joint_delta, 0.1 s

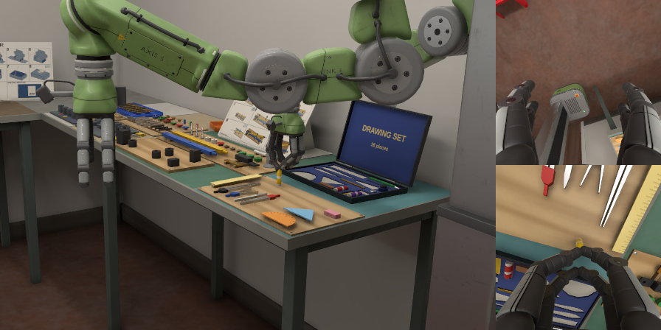R joints -8 48 1 39 148 104 134, 654 -110 55, 2 2 -100, 93 37 2, 0, tips 18 -1 143, 18 9 147, -18 5 147, -18 -6 147. L joints 54 -18 88 45 114 155 -143, 317 532 217, 0 0 -100, 92 -38 0, 126, tips 18 74 147, 18 -74 147, -18 -74 147, -18 74 147. Torso joints 772. Base. Camera -635 862 495, 80 -53 -26, -55 -84 3

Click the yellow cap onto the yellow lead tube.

R498510476476508462520500t500502500i500487494m500490495r500510495 L497504500496497501502500 T499 B500500500
